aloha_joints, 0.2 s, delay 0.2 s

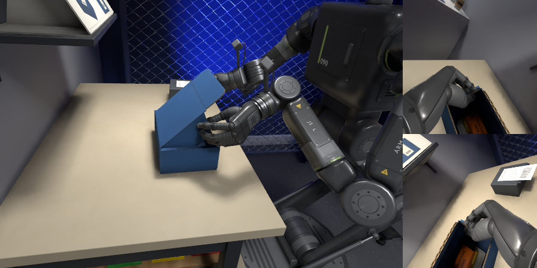R joints 34 27 -57 129 -22 -100 153, 477 -107 935, 84 41 -36, 35 -91 -21, 0, tips 14 37 124, 22 51 125, 3 53 127, -13 50 122, -28 49 109. L joints 26 21 -50 129 -29 -98 144, 473 111 935, 85 -38 -36, -33 -92 21, 0, tips 13 -36 124, 23 -49 125, 4 -52 126, -13 -51 122, -28 -50 109. Torso joints 269. Base. Camera 601 644 1234, -20 -84 -50, -98 18 8
[0.448, 0.368, -0.865, 2.256, -0.502, -1.708, 2.522, 0.00, 0.013, -0.036, 0.124, 0.023, -0.049, 0.125, 0.004, -0.052, 0.126, -0.013, -0.051, 0.122, -0.028, -0.050, 0.109, 0.585, 0.465, -0.998, 2.248, -0.392, -1.743, 2.663, 0.00, 0.014, 0.037, 0.124, 0.022, 0.051, 0.125, 0.003, 0.053, 0.127, -0.013, 0.050, 0.122, -0.028, 0.049, 0.109, 0.269, 0.000, 0.000, 0.000]

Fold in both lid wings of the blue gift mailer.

[0.435, 0.369, -0.861, 2.250, -0.493, -1.683, 2.522, 0.00, 0.019, -0.060, 0.115, 0.020, -0.038, 0.121, 0.004, -0.046, 0.123, -0.012, -0.043, 0.118, -0.028, -0.050, 0.109, 0.570, 0.465, -0.996, 2.242, -0.391, -1.718, 2.659, 0.00, 0.017, 0.059, 0.116, 0.020, 0.043, 0.122, 0.005, 0.044, 0.122, -0.011, 0.044, 0.119, -0.028, 0.049, 0.109, 0.269, 0.000, 0.000, 0.000]
